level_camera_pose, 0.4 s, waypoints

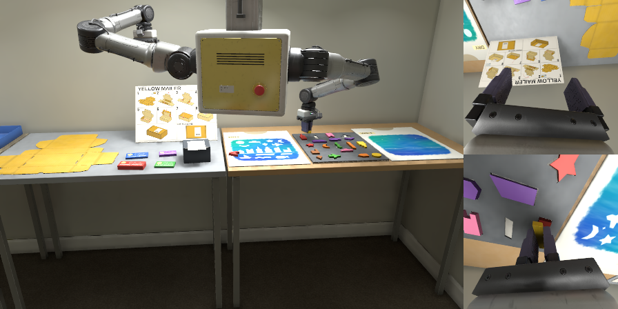R 378 545 1759, 0 100 0, -85 0 -52, 13. L -397 166 1734, 0 100 0, -98 0 18, 94. Base. Camera 613, 0 36 93, 100 1 0
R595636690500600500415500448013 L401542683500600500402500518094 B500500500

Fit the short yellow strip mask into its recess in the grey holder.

R605637697500600500403500475009
